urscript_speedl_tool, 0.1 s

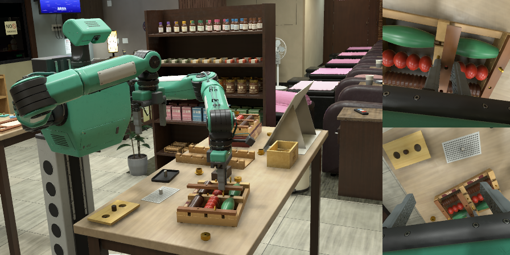R -146 337 1403, 0 100 0, 58 0 81, 110. L 75 522 1331, 0 100 0, -27 0 -96, 19. Base. Camera 608, -1 24 97, 100 5 0

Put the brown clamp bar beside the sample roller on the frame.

speedl(in_tool([0.000, 0.000, 0.000, 0.00, 0.00, 0.00]), a=5) # right
rq_move(0) # right
speedl(in_tool([0.004, -0.007, 0.001, 0.00, 0.00, 0.00]), a=5) # left
rq_move(255) # left
set_base([0.000, 0.000, 0.00])
